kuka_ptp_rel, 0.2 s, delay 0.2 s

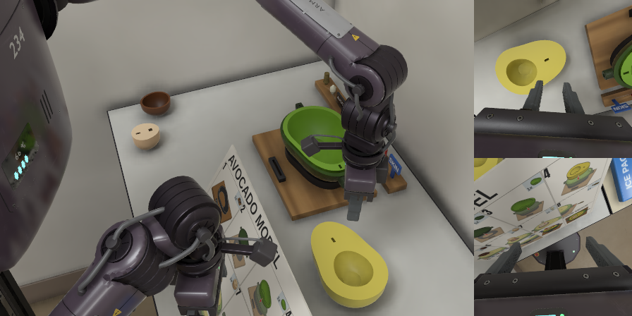R joints -1 12 -48 124 10 -110 40, 316 -18 237, 9 0 -100, 0 -100 0, 110. L joints 77 39 -104 73 -65 -2 -58, 528 252 151, -1 -3 -100, 5 100 -3, 33. Torso joints 856. Base. Camera 425 -423 955, -11 69 -71, 99 10 -5

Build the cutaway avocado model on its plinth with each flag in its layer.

R: PTP_REL {A1 0.04, A2 0.03, A3 -0.11, A4 0.02, A5 -0.02, A6 -0.02, A7 0.13}
L: PTP_REL {A1 -2.02, A2 -4.19, A3 2.19, A4 -3.40, A5 -1.18, A6 -1.31, A7 11.03}
